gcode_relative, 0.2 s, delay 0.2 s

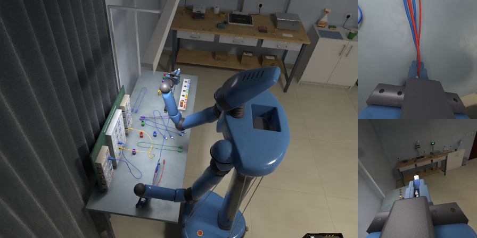R 412 -520 572, -24 -97 -10, -97 24 1, 15. L 489 178 17, -15 -31 -94, -90 43 0, 6. Base. Camera 240 1045 1686, 6 -70 -71, -99 -14 5

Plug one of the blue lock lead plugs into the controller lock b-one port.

T1 G91 G1 X-0.1 Y-5.3 Z-1.2 A-0.2 B-0.1 C-0.3 S0.0
T2 G91 G1 X0.0 Y0.0 Z0.0 A0.0 B0.0 C0.0 S0.2
